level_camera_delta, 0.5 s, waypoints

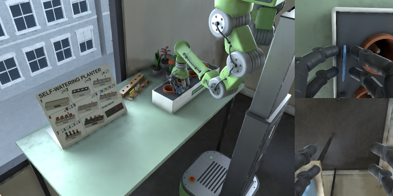R 704 687 1581, 1 100 0, -73 1 68, 77, tips 18 -46 147, 18 47 147, -18 47 147, -18 -47 147. L 179 811 1133, 1 100 1, -73 1 68, 16, tips 19 16 146, 18 -16 146, -18 -15 146, -18 16 146. Base. Camera 1744, 0 61 79, 100 0 0

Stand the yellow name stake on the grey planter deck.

R500500500500500500499t500500500i500500500m500500500r500500500 L500490500500500500501t500500500i500499500m500499500r500501500 B500500500
